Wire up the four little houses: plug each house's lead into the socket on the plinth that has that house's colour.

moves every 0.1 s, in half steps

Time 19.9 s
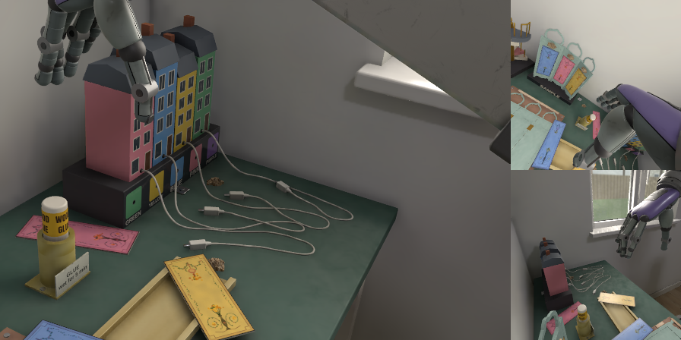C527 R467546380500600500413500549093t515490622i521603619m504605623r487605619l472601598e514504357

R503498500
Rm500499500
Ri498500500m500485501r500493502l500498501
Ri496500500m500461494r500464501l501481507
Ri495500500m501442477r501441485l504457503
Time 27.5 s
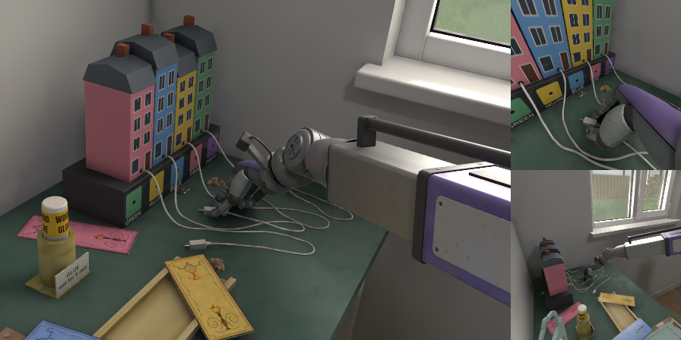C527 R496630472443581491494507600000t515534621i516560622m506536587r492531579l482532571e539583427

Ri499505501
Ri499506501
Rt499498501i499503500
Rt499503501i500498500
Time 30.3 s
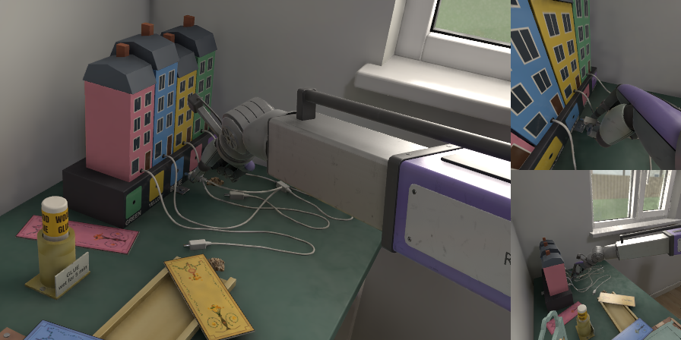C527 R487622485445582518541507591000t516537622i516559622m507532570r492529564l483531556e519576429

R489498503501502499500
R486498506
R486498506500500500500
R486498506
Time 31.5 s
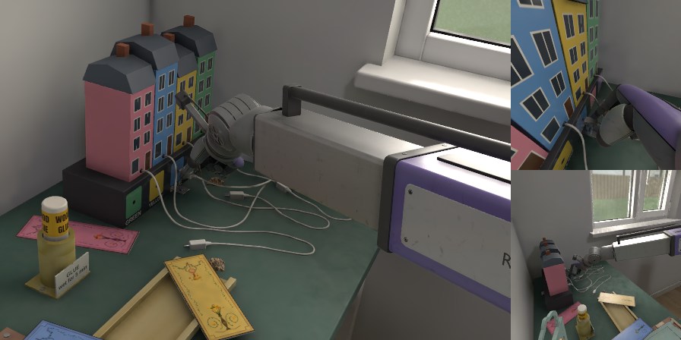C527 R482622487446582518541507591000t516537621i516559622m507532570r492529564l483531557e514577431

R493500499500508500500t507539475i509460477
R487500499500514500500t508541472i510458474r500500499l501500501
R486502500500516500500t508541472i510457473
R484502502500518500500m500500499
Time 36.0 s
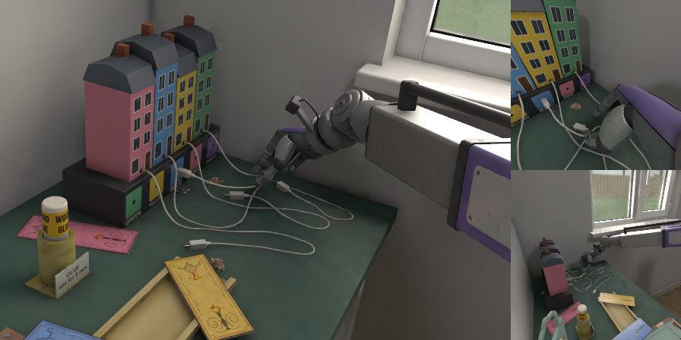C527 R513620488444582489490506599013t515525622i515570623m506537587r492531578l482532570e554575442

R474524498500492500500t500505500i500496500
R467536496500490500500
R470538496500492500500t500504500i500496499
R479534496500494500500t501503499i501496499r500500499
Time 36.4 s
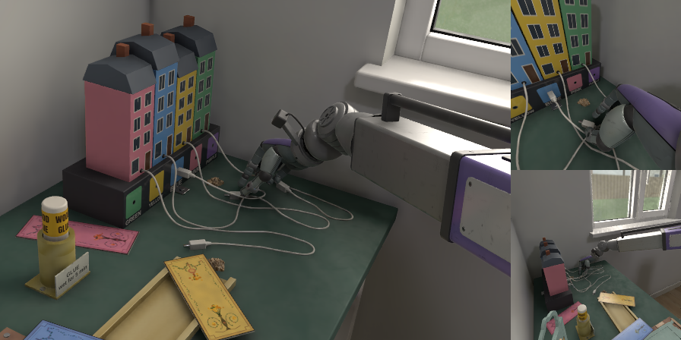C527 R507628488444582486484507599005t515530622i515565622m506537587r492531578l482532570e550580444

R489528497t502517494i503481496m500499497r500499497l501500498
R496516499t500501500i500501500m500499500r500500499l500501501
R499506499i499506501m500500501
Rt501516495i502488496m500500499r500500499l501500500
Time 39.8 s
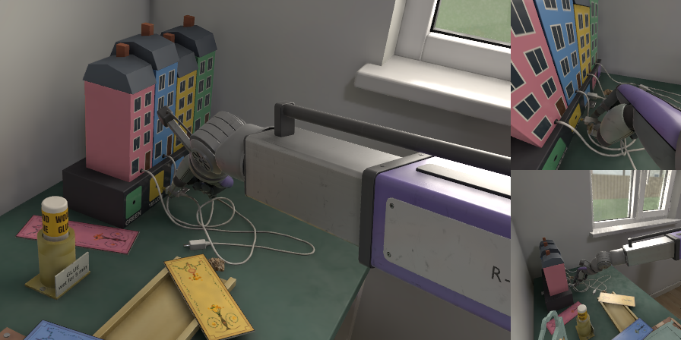C527 R478622471446581521545507589000t515539621i517561622m507533570r492529564l483531556e511577414

R486496506500508500500
R486498506
R485498505
R490498502
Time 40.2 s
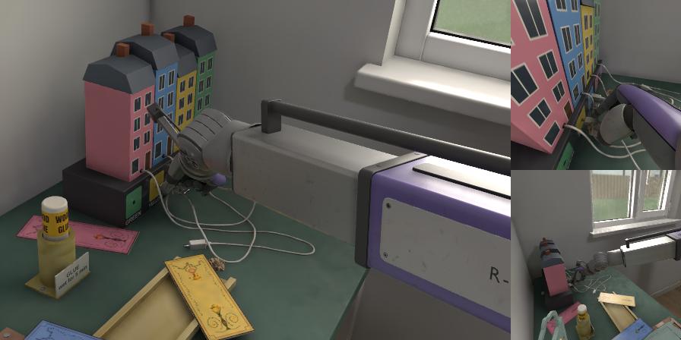C527 R475622472447582522548507588000t514540621i517561622m507533570r492529564l483531556e507576415

hold
hold
hold
R494502500500504500500t505524488i504474490l501500501
R490502499500508500500t507536477i507461479m500500501l501500502
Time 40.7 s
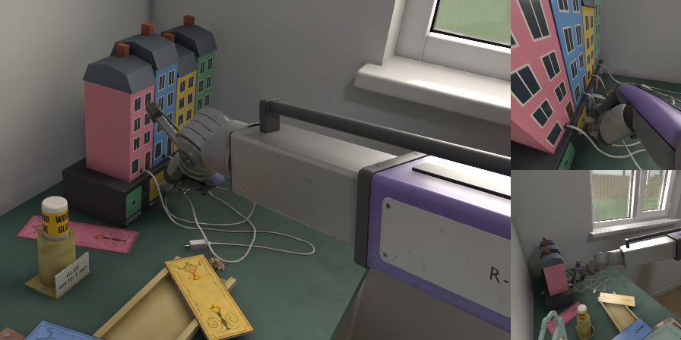C527 R475622472447582523548507587000t513540621i517561622m507533570r492529564l483531556e506576415

R486502497500510500500t509541471i509455473
R483502497500510500500l501500501
R483504497500510500500m500500499
R483504500500508500500
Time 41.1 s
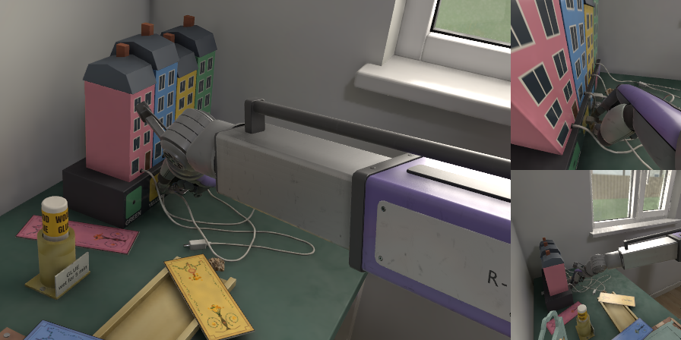C527 R473622472449582527555507583000t512543620i516563622m507533571r492529564l483531557e502577415

R482504502t510538473i510453472
R480506503
hold
hold
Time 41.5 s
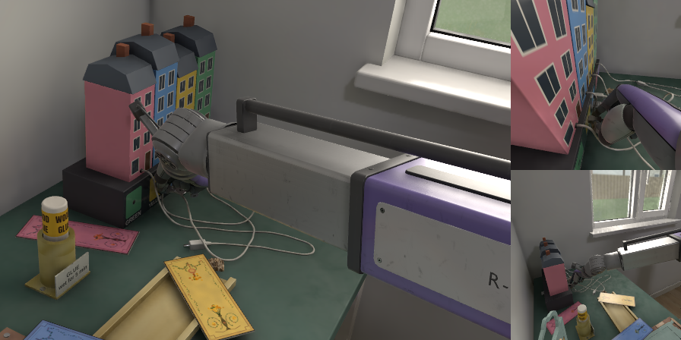C527 R472622472450582528557507582000t510546618i515565623m507533570r492529564l483531557e500577415

hold
R494504503t511532478i510453475
R501500501t510526484i508458481
R504500501t509523487i507462484
R506498500t508521489i506465487
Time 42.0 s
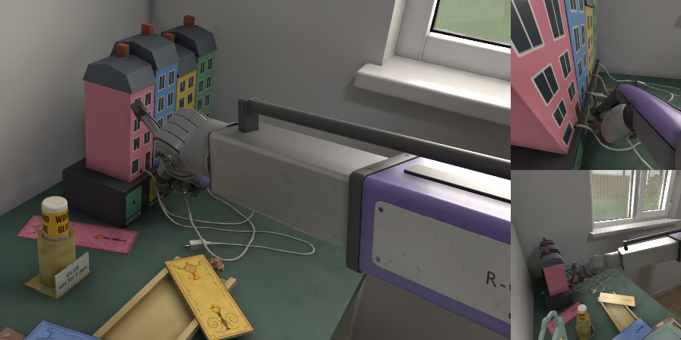C527 R472622472450582528557507582000t511545619i516564623m507533570r492529564l483531557e501576414

R506498500t507520490i505468488
R503498500t507519490i505470489
Rt506520490i504473490
Rt506519491i504474491
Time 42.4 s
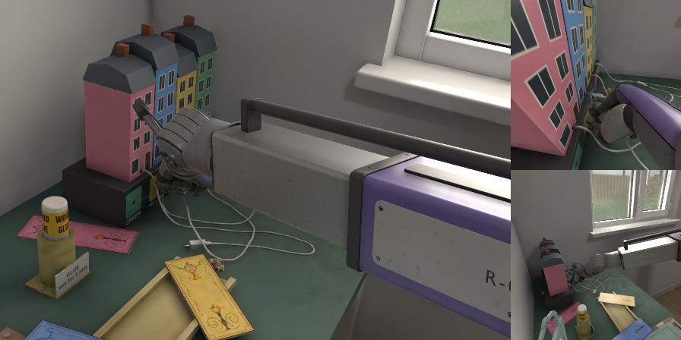C527 R473622472449582528556507582000t511542620i516562622m507533570r492529564l483531557e501576415

hold
Rt506519491i504475491
Ri504476492
Rt506519491
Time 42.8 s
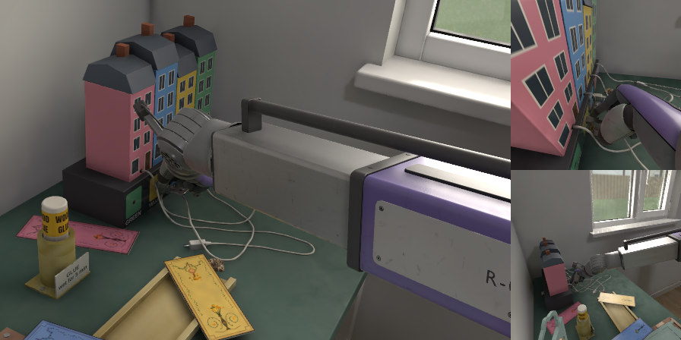C527 R473622472450582527556507582000t512542621i522561623m507533570r492529564l483531557e502576415

hold
R499496499501500501500i493480492
hold
hold
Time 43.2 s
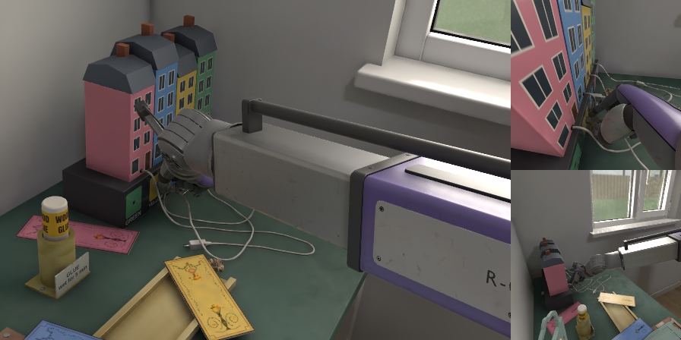C527 R473622472449581528557507582000t511542621i521561622m507533570r492529564l483531557e502576414

hold
hold
hold
R504500499t507516493i501479493m500500501r499500499l500500501
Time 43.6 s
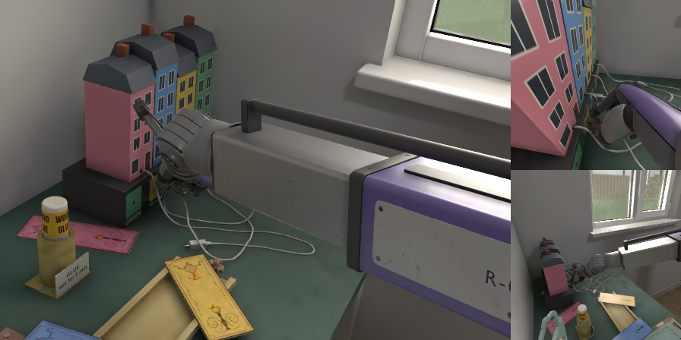C527 R473622472449581528556507582000t510542621i519561622m507533570r492529564l483531557e502576414

R504498501t506505497i499488497m500500503r499500503l500500505
R506498503t505490501i497502500m500501508r499501506l500501512
R507494501t505485501i497509501m500502510r499502512l500501509
R514484494t505485501i497512501m499502509
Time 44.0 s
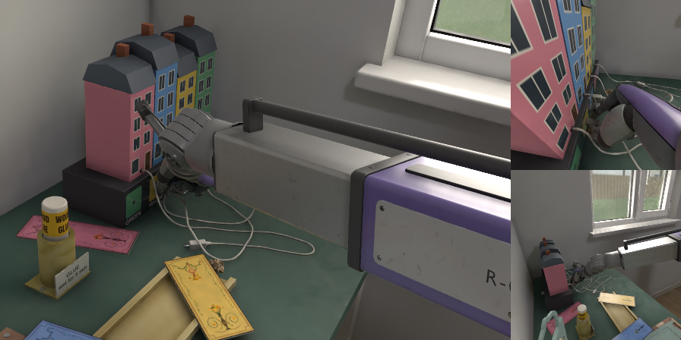C527 R474622472449581528556507582000t514533621i517562622m507534577r492530572l483531564e502576415

R522470488m499503508
R532466481500496500500t501496500i499503500m499502507r500501502l500501502
R539470474500488500500m500501503l499501505
R542482471500476500500t499501500i500499500m500500502
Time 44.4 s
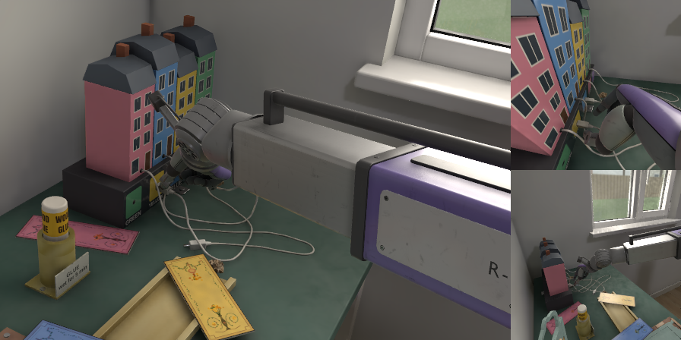C527 R479616469448581526553507584014t516524622i515570623m506536586r491531578l482532568e509571411

R539494471500466500500m500500501l500500502
R536504471500462500500l500500501
R535506470500460500500
R535508470500460500500
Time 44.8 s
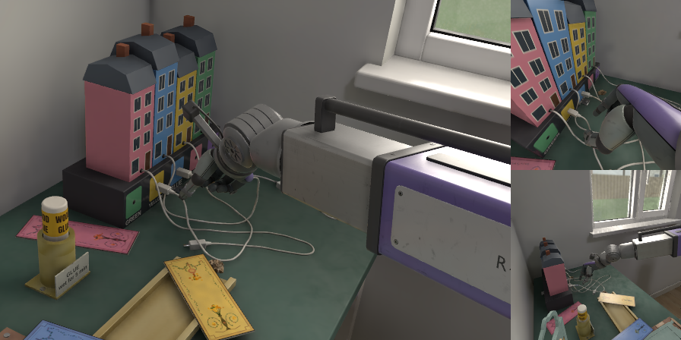C527 R486617462444582513531507595013t515525622i515570623m506536587r491532578l482532570e523571408

R535508470500460500500
R535508470500460500500
R533508468500460500500
R532508470500460500500
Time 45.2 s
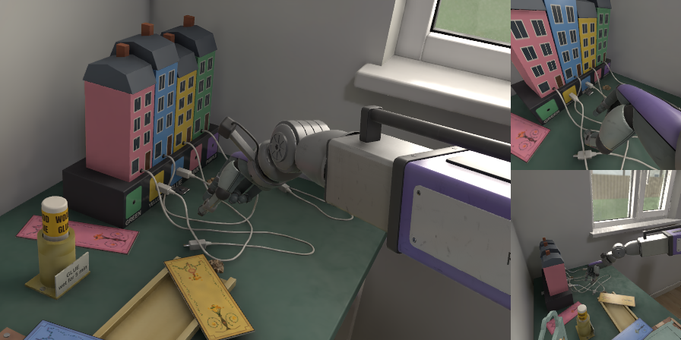C527 R493619456442582497504507600013t515525622i515570623m506536587r491532578l482532570e536573408

R532508470500460500500
R529508473500462500500
R526506475500466500500
R517502486500478500500
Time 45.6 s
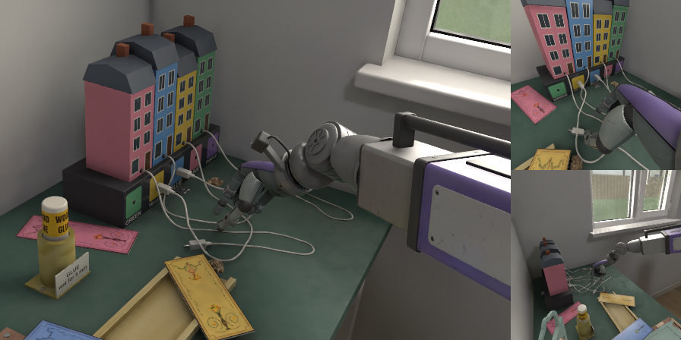C527 R499620450445582483479506597013t515525622i515570623m506536587r491532578l482532570e546574410

hold
R501500499
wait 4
R499498499
hold
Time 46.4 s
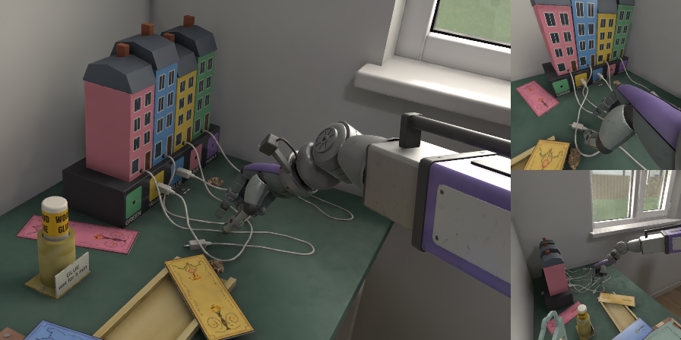C527 R500620449446582480475506597013t515525622i515570623m506536587r491532578l482532570e547574410

hold
hold
R493510499500496500500t500503500i500494499
R486522497500492500500t500505500i500493499
R479532496500490500500
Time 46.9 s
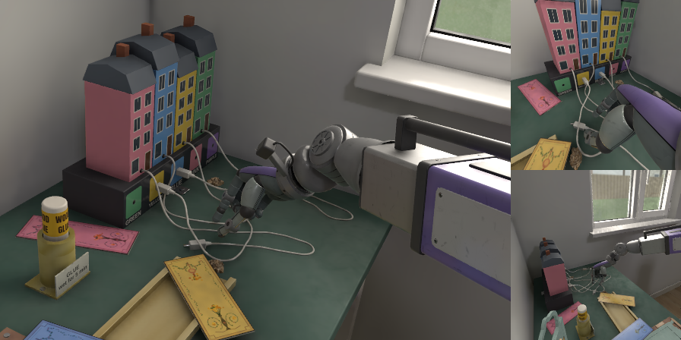C527 R498623448446582479472507596009t515527622i515566623m506536587r491532578l482532570e546576411

R476534496499490501500t500505500i500499500
R477532495
R481526493
R486516492i500502500
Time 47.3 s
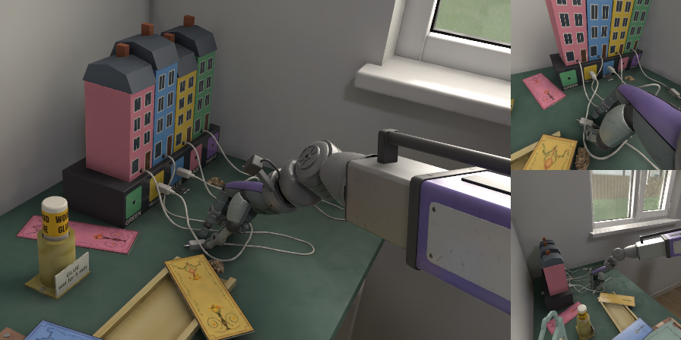C527 R494629447447581476468507595004t515531622i515565623m506536587r491532578l482532570e543582412

R487512493t501510497i501492499m500499499r500499498l501500499
Rt500501500i500501500m500500501r500499500l501500501
Rt500499500i500499500m500500501
R499504499499498499500t500503500i500497500m500501500l500500501
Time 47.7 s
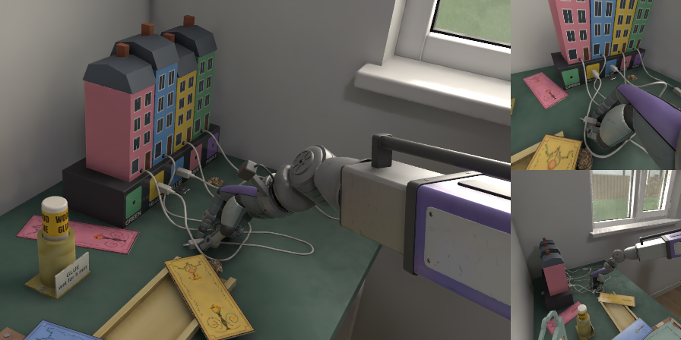C527 R492630447447581477468506595000t515535621i516563622m506536587r491531578l482532570e542583412

R499504499t500497501i500501500r500500499
hold
hold
hold
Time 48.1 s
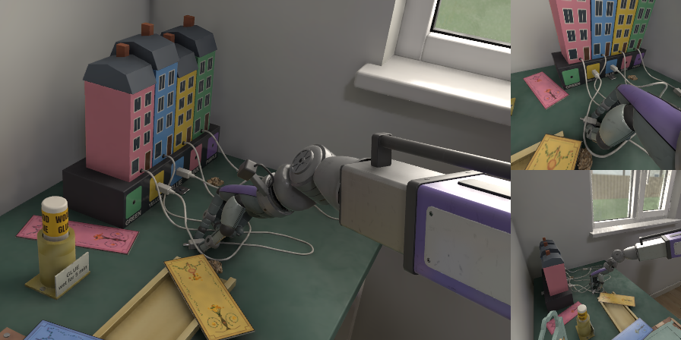C527 R492630447447582476468507594001t515533622i516563622m506537586r491531578l482532570e541583412

Rt499504500i500497499
Rt500505500i501495499
Ri500497499
Rt499505500i499503501
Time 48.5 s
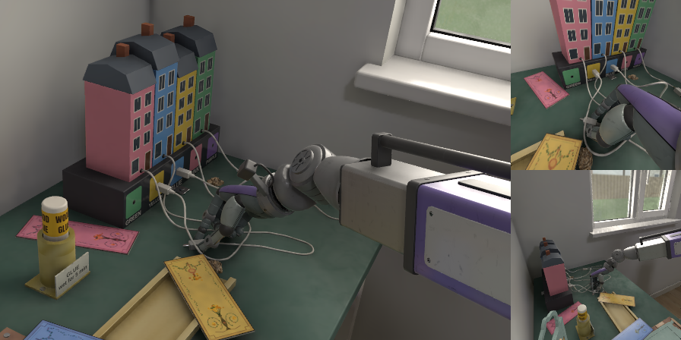C527 R492630447447581476467507594000t516535622i516560622m506537586r491531578l482532570e541583412

Rt500505498
Rt501512495i501494499m500498497r500499497l501500498
Rt502521491i503484496m500498496r500499496l502499496
Rt502522491i503481494m500498496r500499496
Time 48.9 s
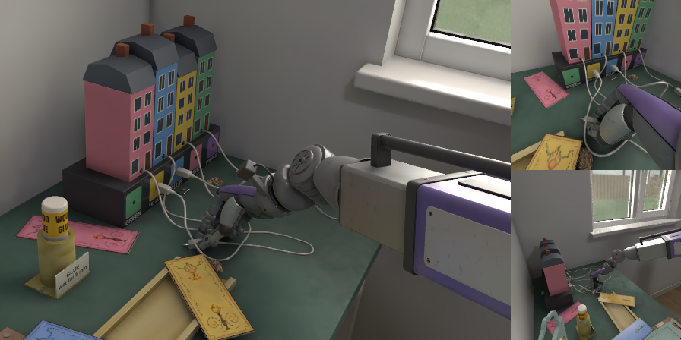C527 R492630447447582476468507594000t516539621i517560622m506535583r491530576l482531567e541583412

R506500500t502522491i503481494m501498496r500499496l502500496
R516494504m501498496r500499496l502500496
R530492509m501499496r500499496
R540490513t501518492i502484495m500499496r500499496l501499496
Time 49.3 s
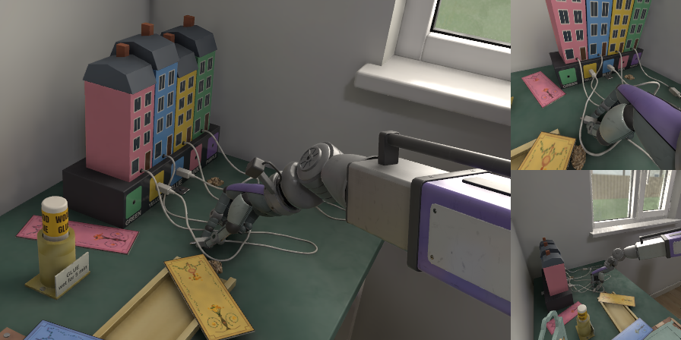C527 R496630448447581475467507594000t516540622i516561622m507534580r492529572l484531563e544582413

R547486515500504500500t500512496i501490498m500499496r500499496l500499496
R548478516500508500500t500510497i501492498m500499496r500499496
R541458515500516500500m500499496r500499496l500500498
R531438516501526499500m500499496r500499496l500501498
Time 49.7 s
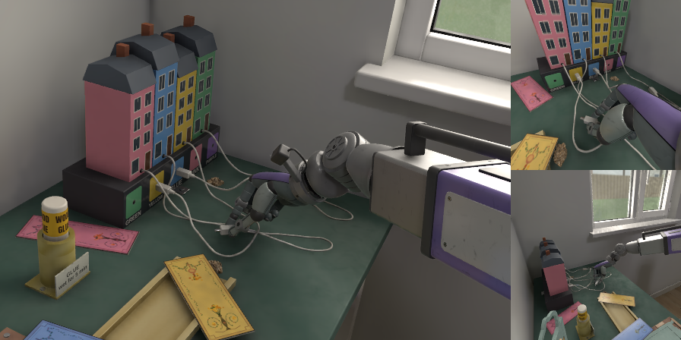C527 R505624451446581480475507597000t515539622i516561622m507533576r492528568l483530559e551578413

R519438532501534499500t501511496m500499496r500500496
R510460562500538500500t501512495i501491498m500499496
R502484585500540500500t502514494i502489497m500499496
R498498595500542500500t502516493i502486496m500500497r500501498
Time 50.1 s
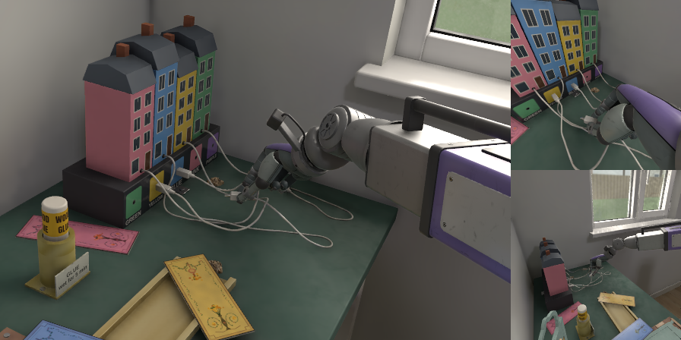C527 R506617465443582494501508600000t515540622i516562622m507532572r492528566l483531557e549571416

R496504596500542500500t502519492i503483495
R496504596501542499500t502520491i503481494r500501498
R492506595501544499500t502522490i503479493m500500499r500500498
R483508592501542499500
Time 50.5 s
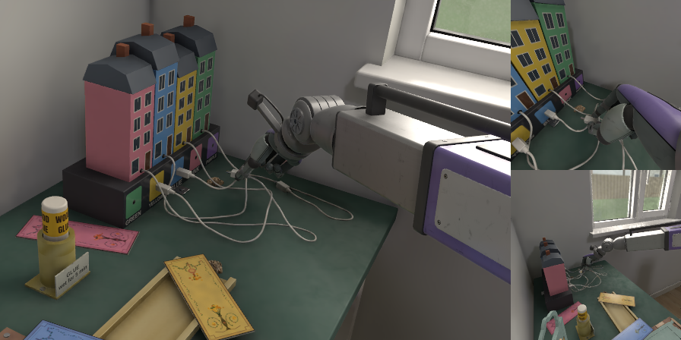C527 R505618485444582511530508595000t515541622i516562622m507533571r492529565l483531557e540572428

R472514584503534500500
R460518570503520500500
R456520552
R457516533500502500500
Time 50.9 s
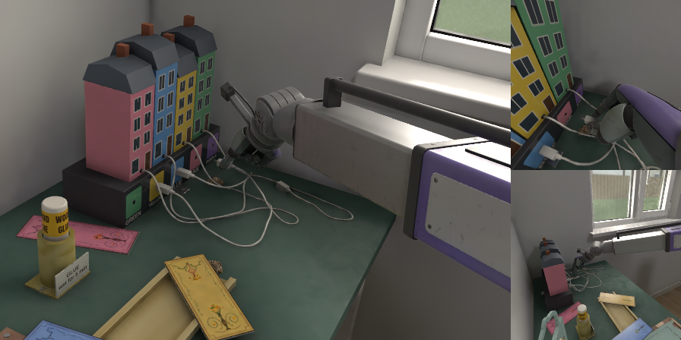C527 R497621498445582518541507591000t515541622i516562622m507533570r492529564l483531557e528575439

R468510519t502518492i503482495
R485504507t502512495i502488497r500500498l501500500
Rt501510497i501490498
hold
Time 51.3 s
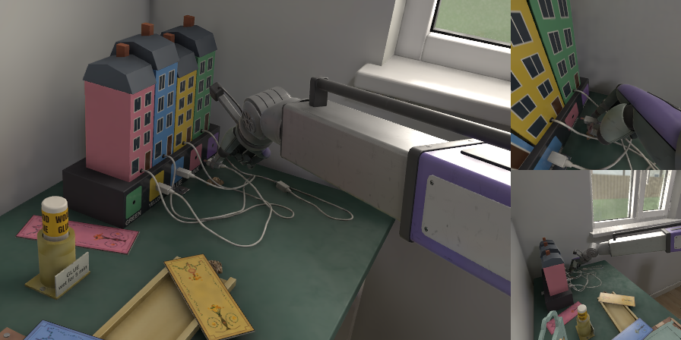C527 R494623500445582518541507591000t515540622i516562622m507533570r492528564l483531556e524577442

Rt501511496i501491498
Rl500500501
R494498500500504500500
R487496502500506500500
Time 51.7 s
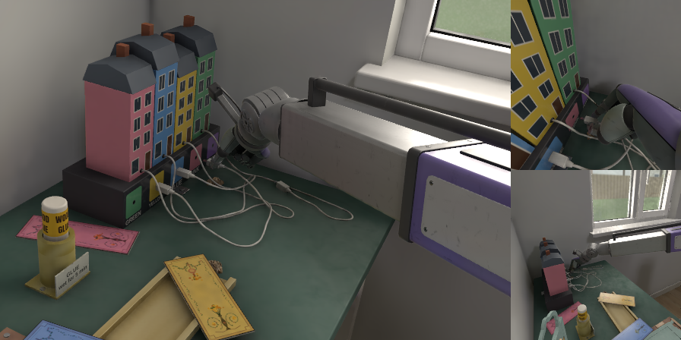C527 R493623500446582519543507590000t515539623i516562622m507533570r492528564l483531556e524577442

R483496500500506500500
R484496502
R483496503500502500500
R485498505
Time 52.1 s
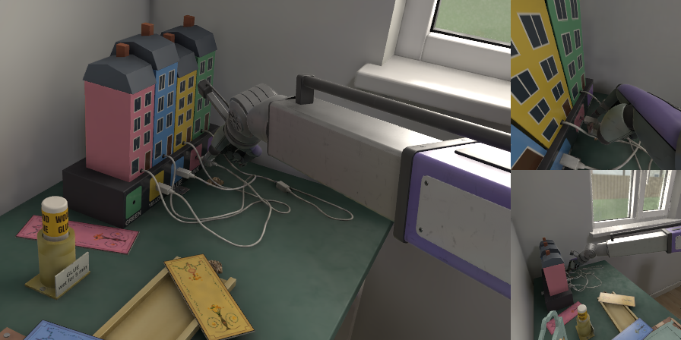C527 R490622501446582520545507589000t515539623i516562622m507533570r492528564l483531556e519577443

Rt502512495
R496498501t503513495
R497498500t504515494i502488497
Rt504517492i502486496
